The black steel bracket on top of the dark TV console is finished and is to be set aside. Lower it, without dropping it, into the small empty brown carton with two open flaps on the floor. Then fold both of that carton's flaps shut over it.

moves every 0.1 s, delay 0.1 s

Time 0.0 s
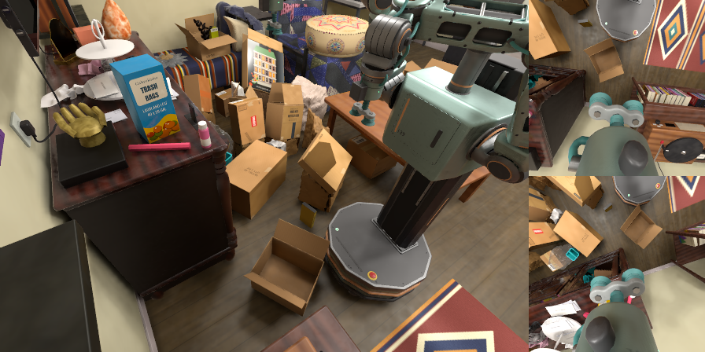C545 R506566478499600500541500409040e581540475 L559591391500600500541500409040e629539373

hold
R497503501498502501500
R492508503494504501500
R485515505490506502500
R479521507487508504500
R477524508485510504500
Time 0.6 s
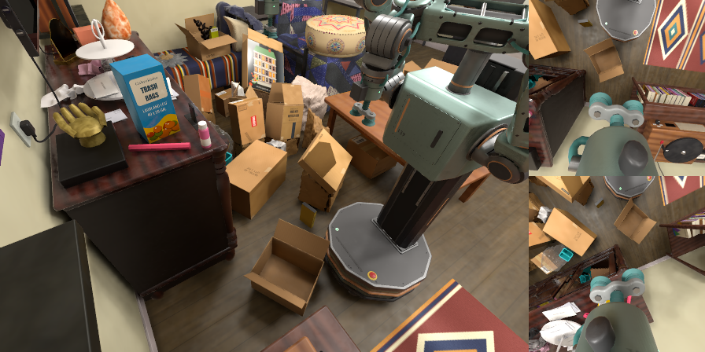C545 R501570479496599490535492407040e578540482 L559591391500600500541500409040e629539373

R477524509484511504500
R477524509484511504500
R477524509484511505500e483524567
R477524508484511505500e486529566
R477522507484511505500e487533560
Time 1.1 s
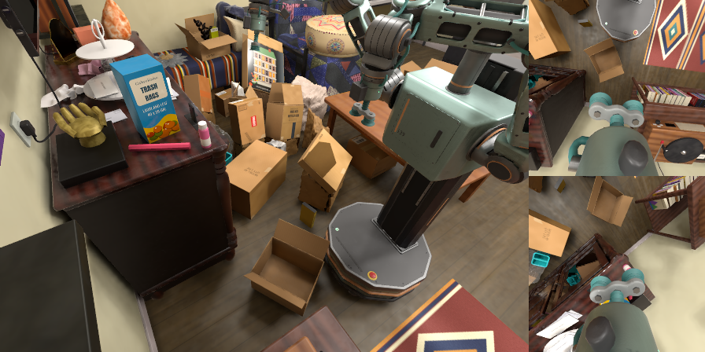C545 R488584483484592464518467408040e567548512 L559591391500600501541500409040e629539373

R476523507484511505500
R476524507483511505500
R476524507483510505500
R476524507484510505500
R477524507484511505500
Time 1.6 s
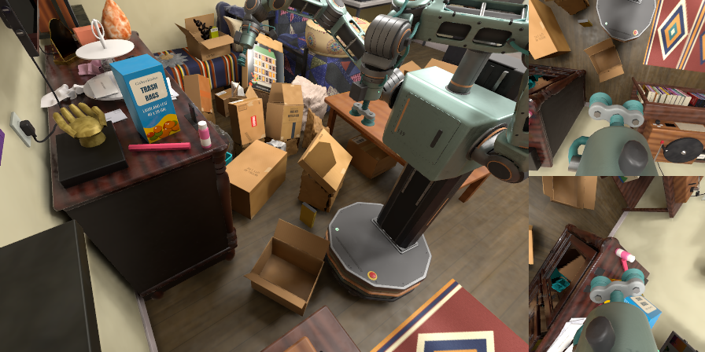C545 R475596487467576443505441419040e561568539 L559591391500600500541500409040e629539373

R477525506484511505500
R477525506484510505500
R477525506483510505500
R476525507483510505500
R476525506484510505500
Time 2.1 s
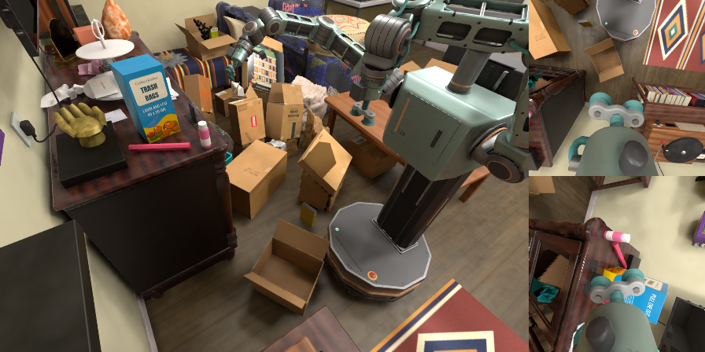C545 R462609492449553432496420440040e560589554 L559591391500600500541500409040e629539373

R477525506484511505500
R477525505484511505500
R477526506484510505500
R477525506484510506500
R476526504484510505500
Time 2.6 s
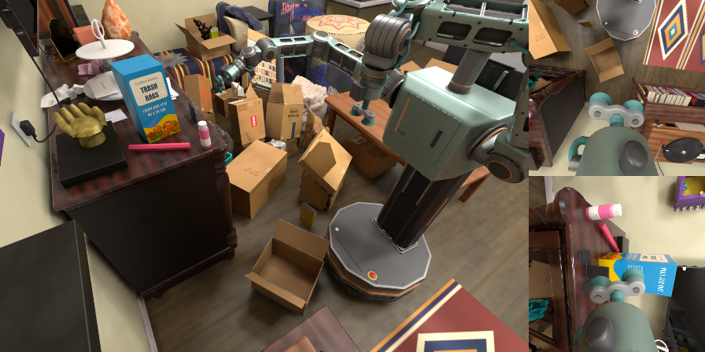C545 R449622496432528432494406467040e559604558 L559591391500600500541500409040e629539373

R475526501484510505500
R471525494485509505500 L500500499
R467524486487509505500
R470521482489507504500
R478516482492505503500
